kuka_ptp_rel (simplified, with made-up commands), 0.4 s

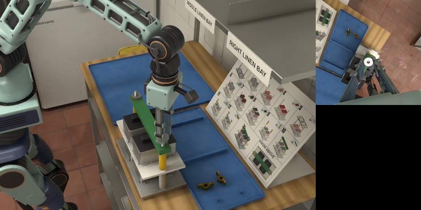R joints 41 34 -12 77 7 70 -8, 399 -427 248, -1 1 -100, -72 -70 0, 29. Torso joints 421. Base. Camera 102 -1122 970, 29 72 -64, 93 -37 0

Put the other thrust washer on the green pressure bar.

PTP_REL {A1 0.03, A2 0.23, A3 0.03, A4 0.38, A5 0.05, A6 -0.60, A7 -0.07}
GRIP(24.2)
